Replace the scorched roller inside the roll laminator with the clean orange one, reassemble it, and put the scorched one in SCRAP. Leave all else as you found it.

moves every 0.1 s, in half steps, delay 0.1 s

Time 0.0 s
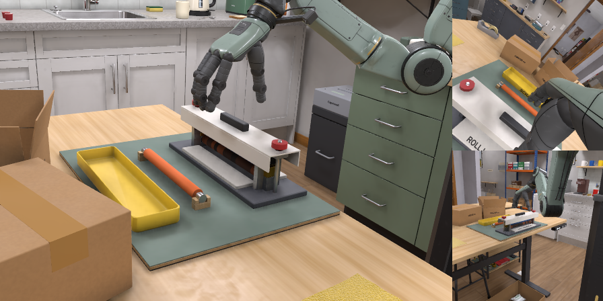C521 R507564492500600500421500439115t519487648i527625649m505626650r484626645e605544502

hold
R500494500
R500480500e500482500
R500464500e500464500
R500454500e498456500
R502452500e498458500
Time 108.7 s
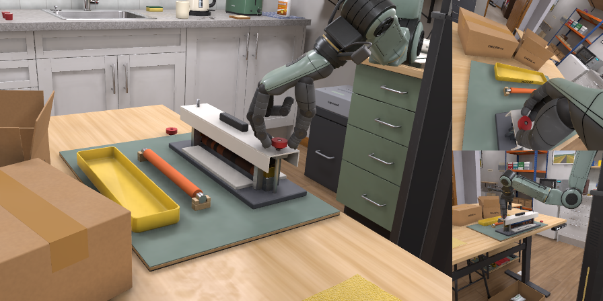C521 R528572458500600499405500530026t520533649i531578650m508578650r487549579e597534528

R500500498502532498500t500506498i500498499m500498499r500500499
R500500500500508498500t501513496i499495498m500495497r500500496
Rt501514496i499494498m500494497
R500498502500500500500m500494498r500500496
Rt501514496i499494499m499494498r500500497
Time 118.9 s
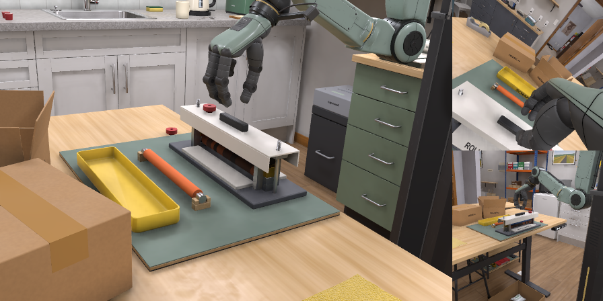C521 R507563490500600500416500446030t520532649i531581650m508581650r487549579e604536544

hold
hold
hold
hold
hold
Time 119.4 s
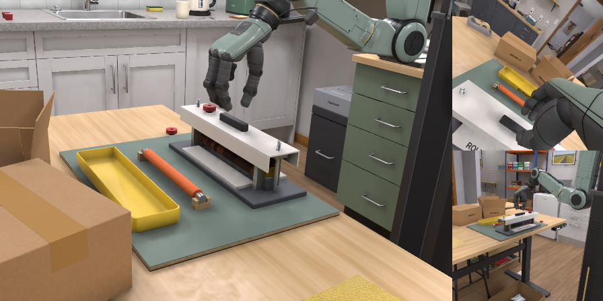C521 R507564490500600500416500446030t520532649i531581650m508581650r487549579e604536544

R500514500
R498526500
R498530500
R500526500498500500500t500502500i500498500m500498500
R502522500t500505500i500495500m500495500
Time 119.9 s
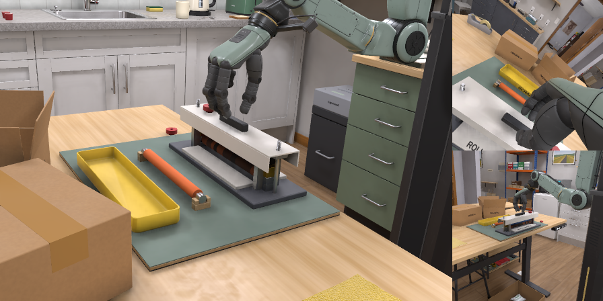C521 R507569490500600500416500446030t520532649i531581650m508581650r487549579e605536544

R500518500t500505500i500495500m500495500
R500512500t500505500i500494500m500495500
Rt500504500i500494500m500495500
Rt500504500i500494500m500495500
Rt500504500i500494500m500495500
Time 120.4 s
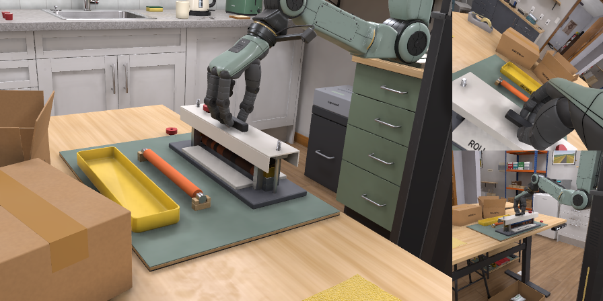C521 R507572490500600499416500446015t520539649i531572650m508573650r487549579e606536545

Rt500501499i500498499m500499499
Rt500510497i499495498m500496498r500500499
Rt502520493i498491496m499492496r500500496
Rt502526491i498488496m499489495
Rr500500496
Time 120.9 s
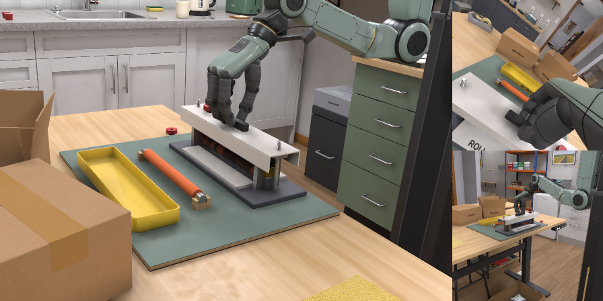C521 R507572490500600499416500446011t520541648i531570650m508571650r487549577e606536545

Ri498487495m499488494r500500497
Rr500500497
R500498500m499488495r500500497
Rt503524491r500501497
hold
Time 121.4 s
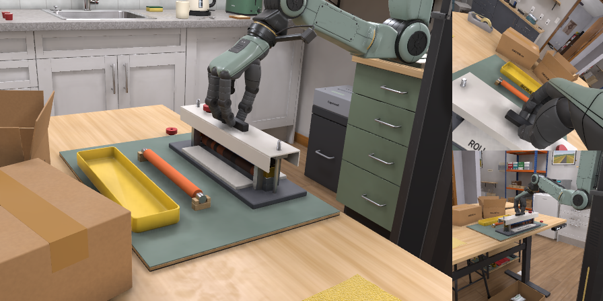C521 R507572490500600499416500446010t520541648i531570650m508571650r487549572e606536545

Rm500489495r500501497
R500498500
R500492500
R500480500r499502498
R500470500
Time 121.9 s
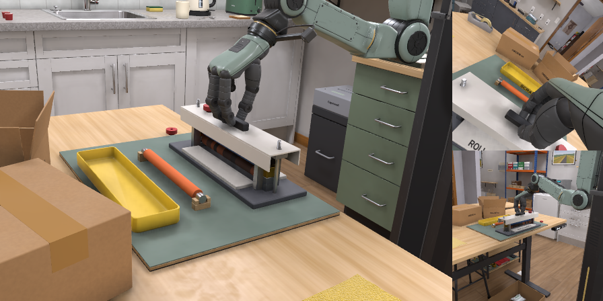C521 R507570490500600499416500446010t520541648i531570650m509571650r487551568e606536544

R500466500
R500466500
R500468500
R500468500
R500468500
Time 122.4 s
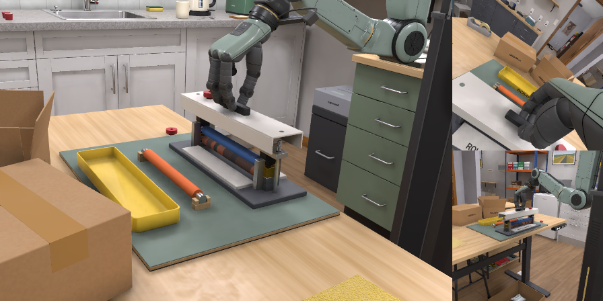C521 R507562490500600499416500446010t520541648i531570650m509571650r486552567e603536543

R500470500
R500472500
R500478500
R500490500
hold
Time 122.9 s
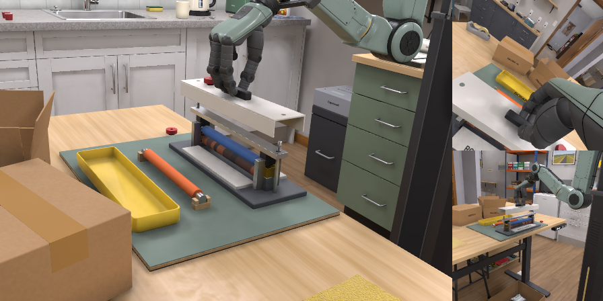C521 R507556490500600499416500446010t520541648i531570650m509571650r486552567e601536542

hold
hold
R505492485500498500500
R511486464500496500500
R519486436502488500500
R525492413500478500500
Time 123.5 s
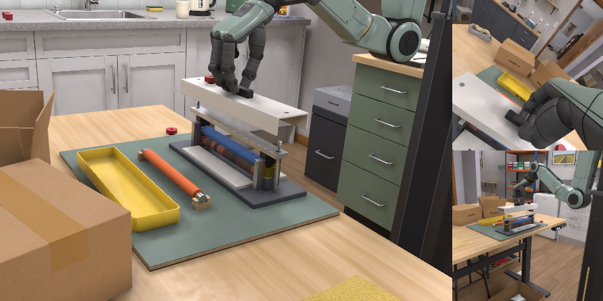C521 R509554485500600500417500444010t520541648i531570650m509571650r486552567e599535540

R530498400500464500500
R533504396500454500500
R531508396498446500500
R531510398498440500500
R529514404498436502500
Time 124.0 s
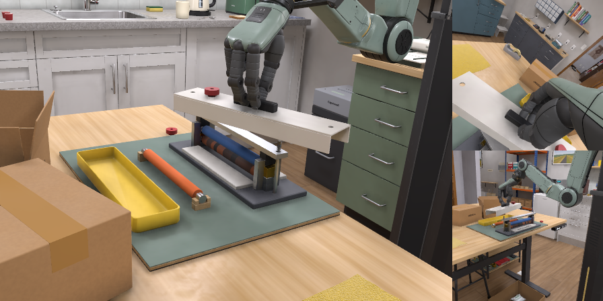C521 R517555457500600501446501416010t520541648i531570650m509571650r486552567e589533531

R529518408496436501500
R526522409496436499500
R526526409498436500500
R526534411498438500500
R525540415498442500500
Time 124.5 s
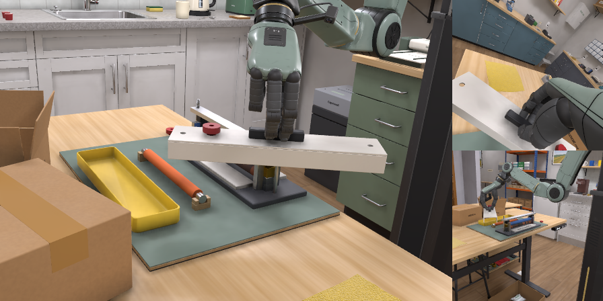C521 R525561431499600500505500400010t520541648i531570650m509571650r486552567e577527516

R523544425496450499500
R519550434496458499500
R517554444498466502500
R513560456498474502500
R511568467498480500500
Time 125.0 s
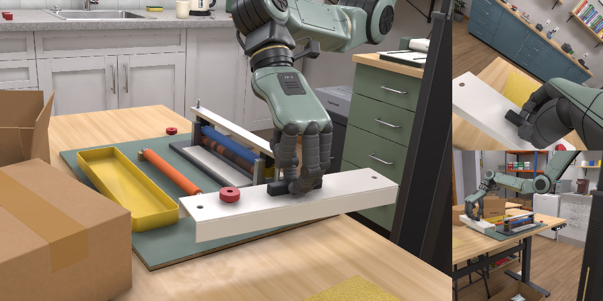C521 R531576412499600499545500411010t520541648i531570650m509571650r486552567e569518501

R506564479498488500500
R502552490498494502500
R500538498
R500524502t504523492i497488496
R498512502t502511497i499494498m499495498
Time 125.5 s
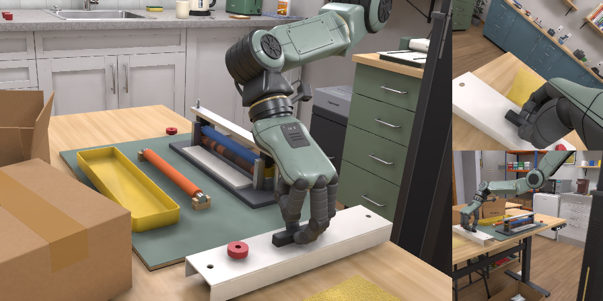C521 R532590408499600499552499415010t520541648i531570650m509571650r486552567e566514496

R498504500t499500500i501500500m500500501
Rt500499500i501500500m500501500
Ri500501500
Rt500500499m500501499
Rt500499500i499502500m500502500
Rt500495500i500506500m500506500r500499501
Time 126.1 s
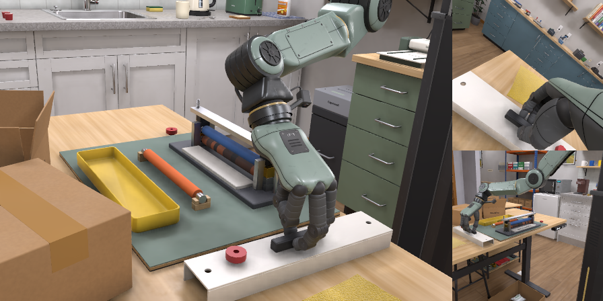C521 R532591408499600498552499415015t520538648i532572650m509572650r486552567e565514496

Rt499491500i500509500m500508500r500498506
Rt499494500i500507500r501497508
Rr501497508
Rr500499506
R500486500r500500504
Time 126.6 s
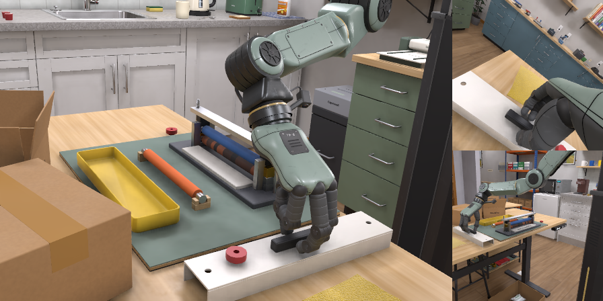C521 R532591408499600498552499415030t519531649i531581650m509581650r487548576e565514496

R500464500r500500503
R500452502
R502454502r500500501
R500470500
R500488498
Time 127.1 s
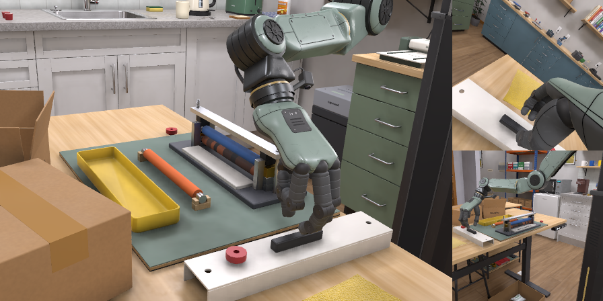C521 R532581408499600498552499415031t519531649i531581650m509581650r487548580e567515498

hold
hold
hold
Rt500499501i500503501m500501500
Rt500489502i499514502m499508501r500499507
Rt500473502i498530502m499523502r499500530
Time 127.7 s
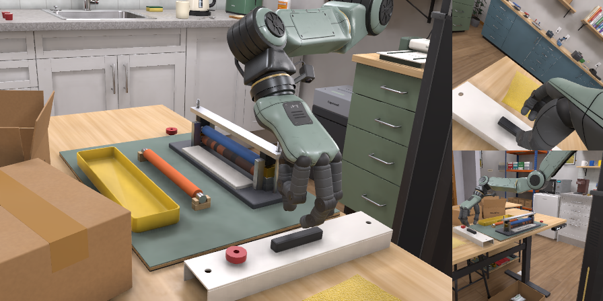C521 R532581408499600498552499415033t519530649i531583651m509581650r487548580e567515498

Rt500463499i497533499m498533501r497532559
Rt501468497i497528496m497534499r497566557
Ri498516497m498523498r498575531
Rt500492498r500540507
Rr500520497
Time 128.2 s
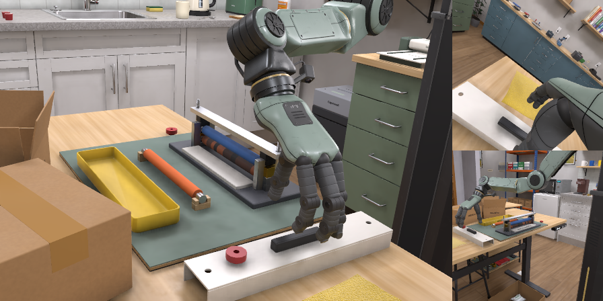C521 R532581408499600498552499415115t520488648i527626649m505625650r484619647e567515498

Rt500499500r500505498
R496488509500502500500t500504501i500497501m500497500r500500499
R494472521500506498500t500507501i500494500m500493499r500493500
R488464540500516498500t500510501i500491500m500490500r500490500
R481464564500524498500t500510500i500491499m500489500r500489500
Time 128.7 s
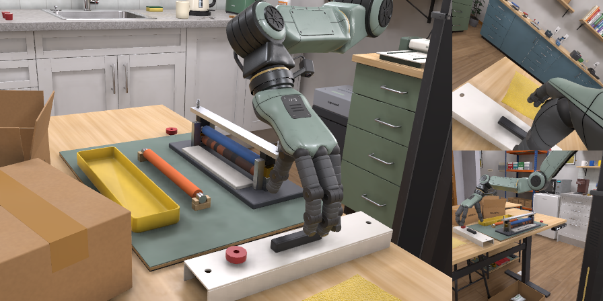C521 R531577411500600498549499413109t520491648i527618651m506620650r484618646e569519502

R476466579500532498500i500491499m500489500r500489500
R472470588501542496500t500505499i500490500m500489500r500489500
R471474594499552496500t500504498i500490500m500489500r500490500
R470478598501558496500t500507499i500490500m500489500r500490500
R470482598501560496500t500509500i500490500m500489500r500489500
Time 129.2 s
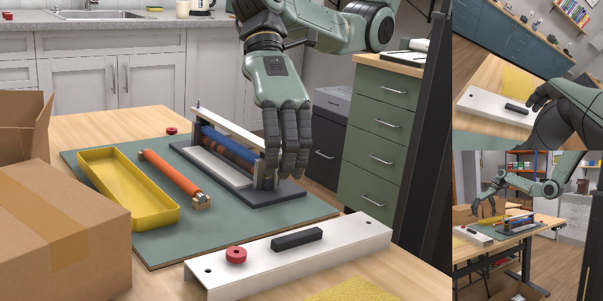C521 R524568434502600497512497401080t520504649i527603650m506603650r484601645e580530522

R469486596501562496500t500510500i500489500m500490500r500489500
R468488598501564496500t500511500i500489500m500489500r500495500
R468490600501564496500t500511500i500495500m500495500r500495500
R469492602501562494500t500511500i500496500m500495500r500496500
R469496604501560496500t500501500m500499500
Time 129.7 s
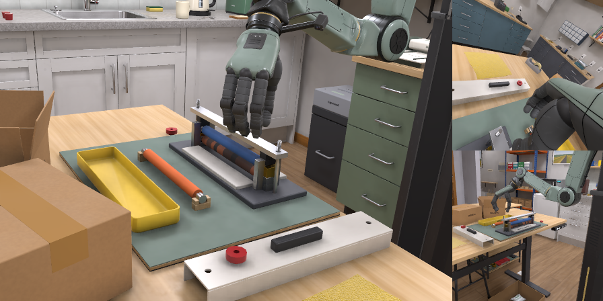C521 R516564461504600494454497412050t520519648i527589650m506588650r484589646e594535537

R467502604503554496500t500508499i500493499m500495499
R467510602503544496500t500501500i500499500m500499500
R472516590502536498500t500504500
R479524563502524500500t500506499i500498500m500499500
R489526536502512500500t501516497i500491499m500495499
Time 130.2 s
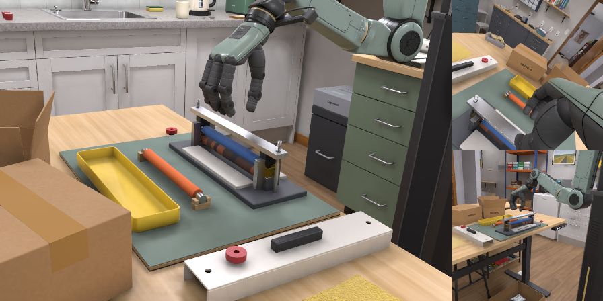C521 R508566487504600492421499439041t520525648i527586650m506585650r484586646e603536543

R495518515t500499500i500501500m499500500
R497506504t499495502i500504501
Rt499492502m500503501
hold
hold
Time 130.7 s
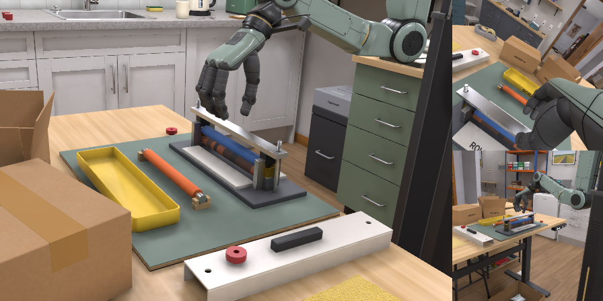C521 R507569490504600493419499441039t519527649i527586650m505585650r484586646e604536544

R500502500
R500514500
R500528500
R500530502
R500526502t500503500i500498500m500498500r500498500
R500522500t500506500i500494500m500495500r500495500
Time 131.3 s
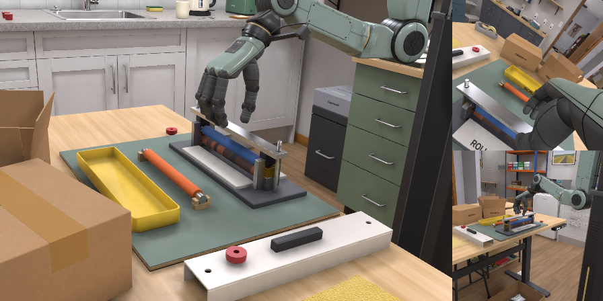C521 R507574490504600493419499441039t519527649i527586650m505585650r484586646e605536544

R500520500m500495500r500495500
R500512500500502500500t500505500i500494500m500495500r500495500
Rt500504500i500494500m500495500r500495500
Rt500499500i500494500m500495500r500495500
Ri500499500m500495500r500495500
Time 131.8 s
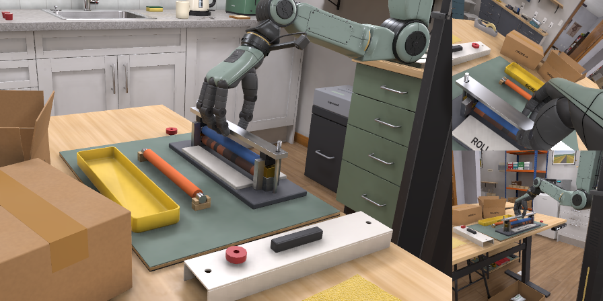C521 R507578490504600493418499442026t519533649i527578651m505578650r484578646e606536544

Rm500494500r500495500
Rt501506499i500495499m500499499r500494500
Rt501515496i500490497m500498498
Rt502524494i500486496m500495497r500497499
Rt502525493i500486496r501495498
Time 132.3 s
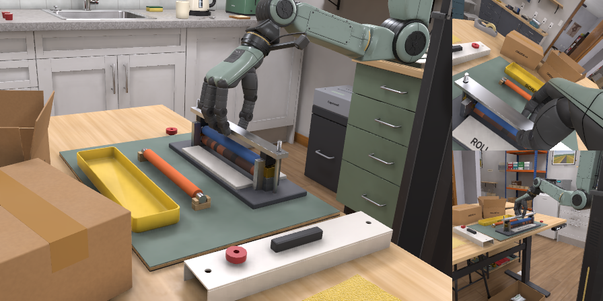C521 R506578490504600493419499442023t519533648i527575650m505575650r483573646e606536544

Rm500494498
hold
Rt502523493i499486495r500495498
hold
R500492500
R502482500
R500476500
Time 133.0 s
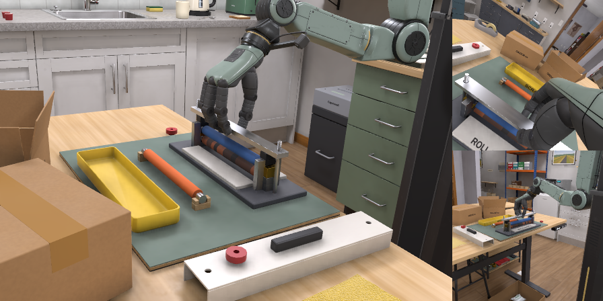C521 R507575490504600493419499442022t520533649i527575650m505575650r483573646e606536544

R500476500
R500476500
R500476500
R500476500
R500476500
